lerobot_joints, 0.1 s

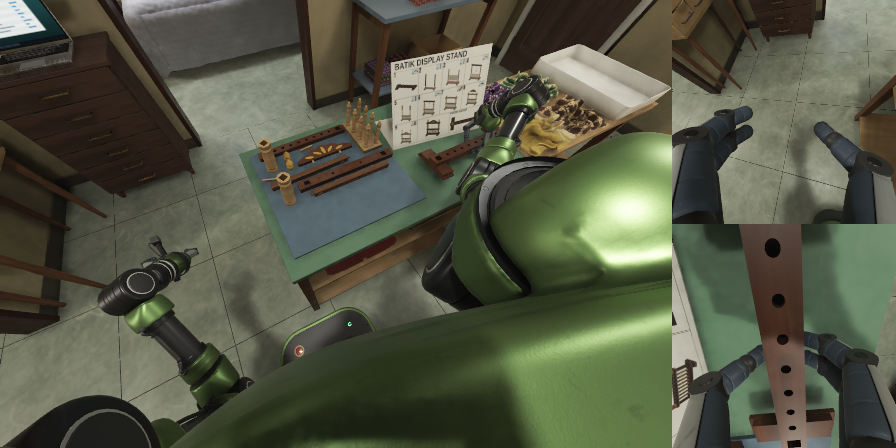R joints 60 55 49 32 -84 121, 482 -799 64, -4 0 -100, -100 -2 4, 33, tips 0 -25 144, 12 25 146, -12 25 146. L joints 17 -8 130 31 -89 69, 523 315 32, 65 33 -68, 16 -94 -30, 67, tips 0 42 146, 12 -42 147, -12 -42 147. Torso joints 489. Base. Head -26 61. Camera 92 -32 677, 43 -21 -88, -43 -90 0
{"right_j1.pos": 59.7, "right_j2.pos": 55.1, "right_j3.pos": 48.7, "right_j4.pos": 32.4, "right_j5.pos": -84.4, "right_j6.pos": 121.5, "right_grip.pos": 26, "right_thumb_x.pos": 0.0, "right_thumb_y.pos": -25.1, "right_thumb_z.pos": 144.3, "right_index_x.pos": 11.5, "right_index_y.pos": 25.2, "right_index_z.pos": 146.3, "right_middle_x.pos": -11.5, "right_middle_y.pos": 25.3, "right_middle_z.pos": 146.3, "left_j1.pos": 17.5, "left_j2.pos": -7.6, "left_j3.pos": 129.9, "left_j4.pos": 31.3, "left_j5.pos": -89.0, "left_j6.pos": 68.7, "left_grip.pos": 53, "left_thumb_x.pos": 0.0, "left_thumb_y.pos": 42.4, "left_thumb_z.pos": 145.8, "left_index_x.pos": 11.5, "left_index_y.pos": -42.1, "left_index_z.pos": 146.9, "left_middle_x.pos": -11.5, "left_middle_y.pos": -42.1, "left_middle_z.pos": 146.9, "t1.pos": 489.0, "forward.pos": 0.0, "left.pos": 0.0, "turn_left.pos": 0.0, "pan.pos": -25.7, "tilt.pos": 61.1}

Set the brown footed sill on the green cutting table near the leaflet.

{"right_j1.pos": 59.7, "right_j2.pos": 55.0, "right_j3.pos": 49.3, "right_j4.pos": 32.4, "right_j5.pos": -84.8, "right_j6.pos": 121.7, "right_grip.pos": 15, "right_thumb_x.pos": 0.0, "right_thumb_y.pos": 7.1, "right_thumb_z.pos": 130.2, "right_index_x.pos": 11.5, "right_index_y.pos": -3.7, "right_index_z.pos": 134.3, "right_middle_x.pos": -11.5, "right_middle_y.pos": -3.6, "right_middle_z.pos": 134.3, "left_j1.pos": 17.6, "left_j2.pos": -7.6, "left_j3.pos": 129.9, "left_j4.pos": 31.4, "left_j5.pos": -89.0, "left_j6.pos": 68.6, "left_grip.pos": 54, "left_thumb_x.pos": 0.0, "left_thumb_y.pos": 42.7, "left_thumb_z.pos": 145.8, "left_index_x.pos": 11.5, "left_index_y.pos": -41.7, "left_index_z.pos": 147.1, "left_middle_x.pos": -11.5, "left_middle_y.pos": -41.7, "left_middle_z.pos": 147.1, "t1.pos": 485.0, "forward.pos": 0.0, "left.pos": 0.2, "turn_left.pos": 0.0, "pan.pos": -25.6, "tilt.pos": 61.1}
